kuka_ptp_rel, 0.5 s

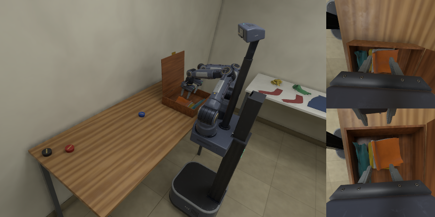R joints 74 54 93 117 -64 76 -50, 392 -254 173, 10 26 -96, 99 1 11, 51. L joints -87 74 -69 92 -128 -65 99, 393 -121 171, 11 -1 -99, 99 1 11, 50. Torso joints 592. Base. Camera -237 1273 1006, 43 -72 -55, -82 -57 11

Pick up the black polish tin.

R: PTP_REL {A1 -0.32, A2 -0.04, A3 -0.16, A4 -0.07, A5 -0.04, A6 -0.04, A7 0.19}
L: PTP_REL {A1 0.05, A2 -0.08, A3 -0.01, A4 0.12, A5 0.01, A6 0.06, A7 -0.15}
SET_base({forward 6.5, left 55.1, turn_left -0.11})
